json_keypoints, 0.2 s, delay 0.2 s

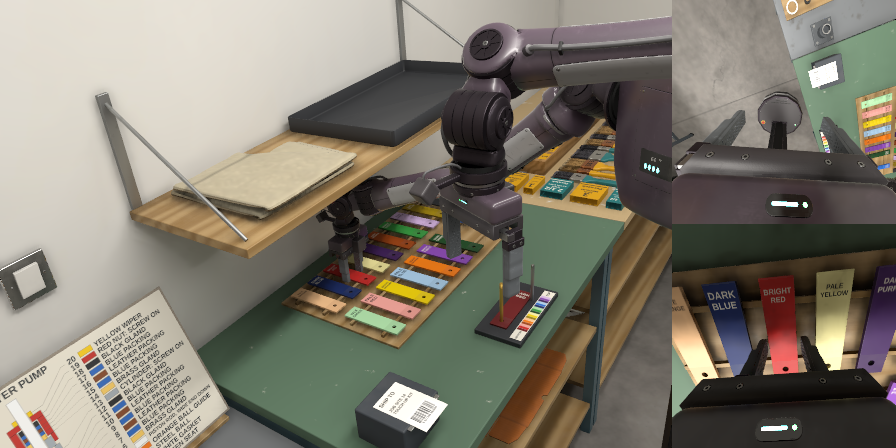R 390 -701 29, 0 0 -100, -91 -42 0, 47. L 512 -6 446, 0 0 -100, 0 -100 0, 110. Base. Camera 953 560 909, -35 -81 -47, -88 45 -13
{"right": {"points": [389.8, -701.2, 149.4, 420.5, -687.1, 29.5, 359.9, -715.2, 29.3]}, "left": {"points": [512.5, -6.6, 566.4, 512.1, -71.3, 446.3, 512.2, 58.7, 446.6]}, "base": [0.0, 0.0, 0.000]}

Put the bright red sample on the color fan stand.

{"right": {"points": [389.5, -699.9, 150.0, 419.9, -685.9, 30.1, 359.8, -713.8, 30.0]}, "left": {"points": [512.2, -6.3, 566.6, 511.7, -71.1, 446.5, 511.8, 58.9, 446.7]}, "base": [0.1, 0.0, 0.000]}
